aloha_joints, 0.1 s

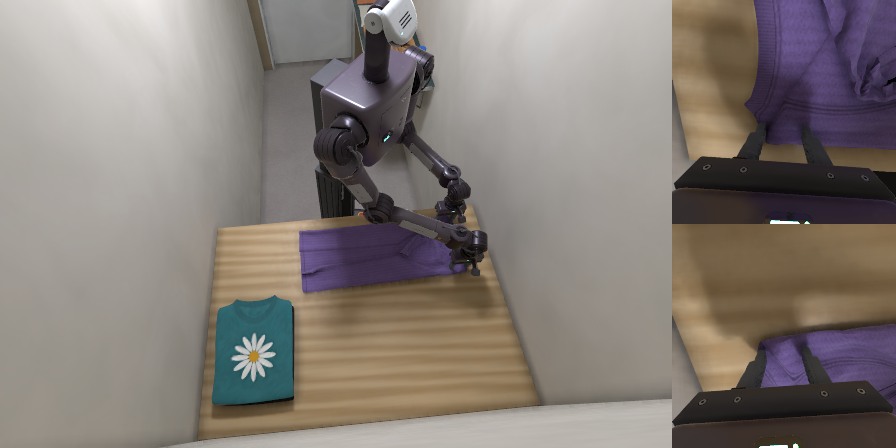R joints 25 -8 -19 56 -5 -83 72, 545 -55 804, -1 -2 -100, -74 -67 2, 50. L joints -5 1 -16 94 -18 -89 -13, 396 101 803, -2 -1 -100, -73 -68 2, 50. Torso joints 842. Base. Camera 504 -746 2075, -32 38 -87, 80 61 -3
[-0.094, 0.012, -0.274, 1.639, -0.319, -1.557, -0.230, 0.46, 0.443, -0.135, -0.324, 0.975, -0.083, -1.452, 1.265, 0.45, 0.842, 0.000, 0.000, 0.000]

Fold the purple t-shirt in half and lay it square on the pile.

[-0.088, 0.019, -0.280, 1.606, -0.315, -1.527, -0.227, 0.46, 0.449, -0.138, -0.327, 0.935, -0.078, -1.417, 1.263, 0.45, 0.842, 0.000, 0.000, 0.000]
